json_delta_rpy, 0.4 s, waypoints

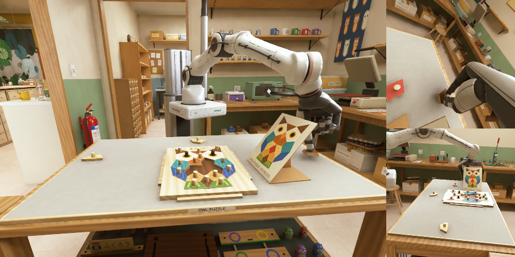R 781 93 883, 17 5 -98, -23 97 1, 0, tips 21 48 177, 23 77 179, 9 61 94, -14 58 84, -30 58 76. Base. Camera 1107 -564 1119, -85 45 -27, 48 88 -1

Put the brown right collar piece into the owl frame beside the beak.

{"arm": {"position": {"x": -27.8, "y": -6.3, "z": 77.5}, "rotation": {"roll": -0.9, "pitch": 0.1, "yaw": -16.4}, "thumb": {"thumb_x": 1.4, "thumb_y": 9.7, "thumb_z": -2.3}, "index": {"index_x": 1.2, "index_y": -8.3, "index_z": -2.3}, "middle": {"middle_x": 0.0, "middle_y": 2.2, "middle_z": -2.4}, "ring": {"ring_x": -0.8, "ring_y": 1.3, "ring_z": -2.1}, "little": {"little_x": 0.4, "little_y": 0.3, "little_z": -1.0}}, "base": {"forward": -0.1, "left": 0.0, "turn_left": 0.0}}
